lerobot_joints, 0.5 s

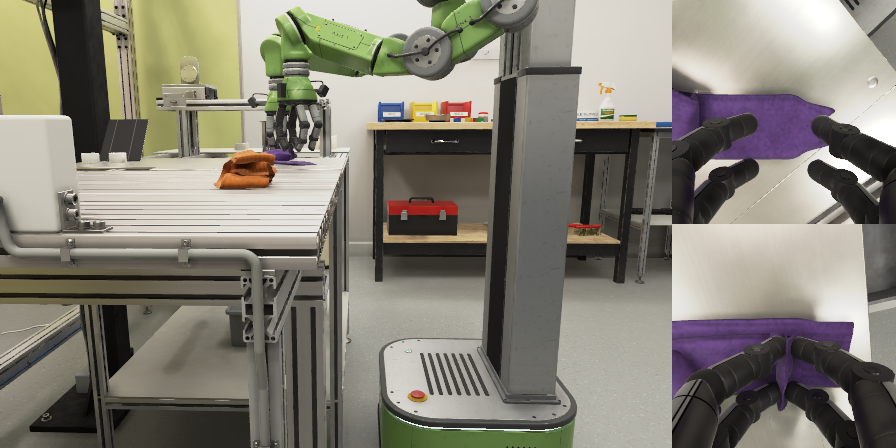R joints -13 -19 88 29 138 122 -108, 490 -104 828, -1 0 -100, -19 -98 1, 0, tips 20 -4 148, 18 12 148, -18 7 149, -18 -9 148. L joints -19 -30 78 62 56 -142 28, 424 82 846, 0 0 -100, -69 73 0, 37, tips 18 26 146, 18 -26 147, -18 -26 146, -18 26 146. Torso joints 674. Base. Camera 275 1265 891, 5 -98 -19, -100 -5 -1
{"right_j1.pos": -13.0, "right_j2.pos": -19.4, "right_j3.pos": 88.4, "right_j4.pos": 28.9, "right_j5.pos": 138.0, "right_j6.pos": 121.6, "right_j7.pos": -107.7, "right_grip.pos": 0, "right_thumb_x.pos": 19.7, "right_thumb_y.pos": -4.4, "right_thumb_z.pos": 147.8, "right_index_x.pos": 18.4, "right_index_y.pos": 11.8, "right_index_z.pos": 148.1, "right_middle_x.pos": -18.4, "right_middle_y.pos": 6.9, "right_middle_z.pos": 148.5, "right_ring_x.pos": -18.4, "right_ring_y.pos": -9.2, "right_ring_z.pos": 147.8, "left_j1.pos": -18.6, "left_j2.pos": -30.4, "left_j3.pos": 78.0, "left_j4.pos": 62.4, "left_j5.pos": 55.6, "left_j6.pos": -142.3, "left_j7.pos": 27.7, "left_grip.pos": 29, "left_thumb_x.pos": 18.3, "left_thumb_y.pos": 26.3, "left_thumb_z.pos": 146.2, "left_index_x.pos": 18.4, "left_index_y.pos": -26.4, "left_index_z.pos": 146.7, "left_middle_x.pos": -18.4, "left_middle_y.pos": -26.4, "left_middle_z.pos": 146.1, "left_ring_x.pos": -18.4, "left_ring_y.pos": 26.3, "left_ring_z.pos": 146.2, "t1.pos": 673.6, "forward.pos": 0.0, "left.pos": 0.0, "turn_left.pos": 0.0}

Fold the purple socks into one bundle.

{"right_j1.pos": -13.0, "right_j2.pos": -19.4, "right_j3.pos": 88.4, "right_j4.pos": 28.8, "right_j5.pos": 138.0, "right_j6.pos": 121.6, "right_j7.pos": -107.7, "right_grip.pos": 0, "right_thumb_x.pos": 18.7, "right_thumb_y.pos": 9.3, "right_thumb_z.pos": 140.8, "right_index_x.pos": 18.4, "right_index_y.pos": -8.2, "right_index_z.pos": 139.2, "right_middle_x.pos": -18.4, "right_middle_y.pos": -13.8, "right_middle_z.pos": 138.1, "right_ring_x.pos": -18.4, "right_ring_y.pos": 9.1, "right_ring_z.pos": 138.8, "left_j1.pos": -18.5, "left_j2.pos": -28.2, "left_j3.pos": 71.3, "left_j4.pos": 63.5, "left_j5.pos": 50.9, "left_j6.pos": -136.0, "left_j7.pos": 23.0, "left_grip.pos": 23, "left_thumb_x.pos": 18.3, "left_thumb_y.pos": 22.3, "left_thumb_z.pos": 147.2, "left_index_x.pos": 18.4, "left_index_y.pos": -21.4, "left_index_z.pos": 146.7, "left_middle_x.pos": -18.4, "left_middle_y.pos": -22.4, "left_middle_z.pos": 147.1, "left_ring_x.pos": -18.4, "left_ring_y.pos": 22.3, "left_ring_z.pos": 147.2, "t1.pos": 673.7, "forward.pos": 0.0, "left.pos": 0.0, "turn_left.pos": 0.0}
